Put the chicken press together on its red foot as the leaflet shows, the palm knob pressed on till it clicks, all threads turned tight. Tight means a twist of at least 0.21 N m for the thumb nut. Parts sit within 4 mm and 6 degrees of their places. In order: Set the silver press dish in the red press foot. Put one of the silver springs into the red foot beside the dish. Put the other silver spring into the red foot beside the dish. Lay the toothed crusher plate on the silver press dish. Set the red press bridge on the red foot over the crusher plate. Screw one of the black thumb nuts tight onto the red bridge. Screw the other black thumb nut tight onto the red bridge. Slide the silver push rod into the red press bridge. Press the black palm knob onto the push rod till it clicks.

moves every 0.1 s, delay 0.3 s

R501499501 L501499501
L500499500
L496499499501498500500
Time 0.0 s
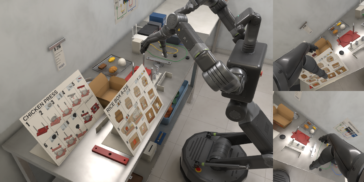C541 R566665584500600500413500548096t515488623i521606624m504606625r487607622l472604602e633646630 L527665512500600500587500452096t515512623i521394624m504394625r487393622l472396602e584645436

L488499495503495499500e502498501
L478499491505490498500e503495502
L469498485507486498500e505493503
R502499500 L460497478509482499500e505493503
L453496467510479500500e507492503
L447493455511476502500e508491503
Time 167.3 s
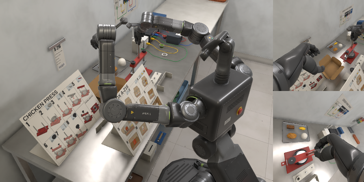C541 R506694592500600502468498595005t515535624i524554625m506556625r490542556l478541551e593664563 L468652502518591537565517426051t515486624i521421626m504421625r488420622l472419609e480673416

R502517501499500500500
R502530502498500500500
R502535502498500501500
R502532501
R502522500
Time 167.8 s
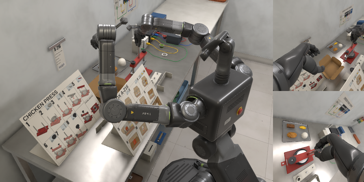C541 R507699592500600501468499595005t515535624i524554625m506556625r490542556l478541551e593665564 L468652502518591537565517426051t515486624i521421626m504421625r488420622l472419609e480673416

R502510500
hold
hold
hold
hold
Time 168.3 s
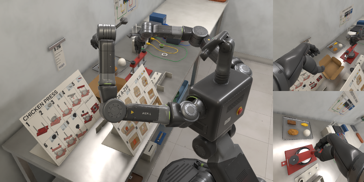C541 R507710593499600500469500595005t515535624i524554625m506556625r490542556l478541551e595671568 L468652503518591537565517426051t515486624i521421626m504421625r488420622l472419609e480673416

Rt501506498i499497499m500497499
Rt500499500i500499500m500499500
Ri500501500m500501500
Rt500499500i500502500m500502500
Rt500499500i500503500m500503500
Rt500497500i500503500m500503500
Rt500492500i500511500m500509500r500500503l500499502
R502498499t500491500i500512500m500510500r500499504l501497503
Rt500494500r501497505l501498505
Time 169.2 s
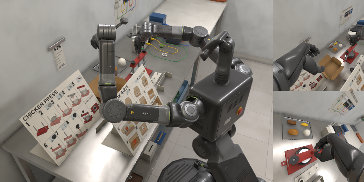C541 R507710593499600500469500595010t515533624i524556625m506559625r490542556l478541551e595671568 L468652502518591537565517426051t515486624i521421626m504421625r488420622l472419609e480673416

Rt500498500m500503500r500499505l500499503
Rr500500504l500500502
R501496500r500501503l500500502
R502490500r500500502
R502484499500498500500r500500502l501500502
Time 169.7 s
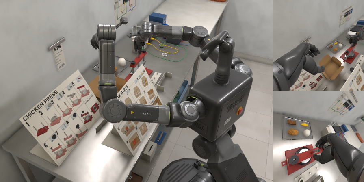C541 R507710593499600500468500595030t515524624i524569625m506569625r490540562l479539556e595671568 L468652502518591537565517426051t515486624i521421626m504421625r488420622l472419609e480673416

R502480498500496500500l501500502
R502482497500494500500
R503486496500494500500l500500501
R503492497500495500500
hold
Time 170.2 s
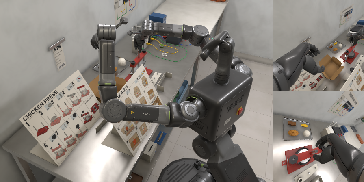C541 R507706592499600500466500594030t515524624i524569625m506569625r490540566l479539559e595669567 L468652502518591537565517426051t515486624i521421626m504421625r488420622l472419609e480673416

hold
hold
Rt500499501i500502501
Rt499491502i498511502m499491494
Rt500479502i497524502m499478478
Rt500470499i494528499m500478463
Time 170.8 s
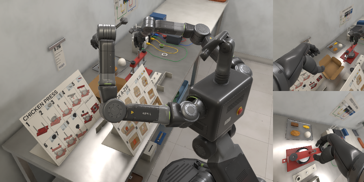C541 R507702591500600500460500592030t515524624i524569625m506569625r490540566l479539560e596668568 L468652502518591537565517426051t515486624i521421626m504421625r488420622l472419609e480673416

Rt501473497i495524496m499487461
Rm500495475
Ri496506498m501498490
Ri497502499m501499494
hold
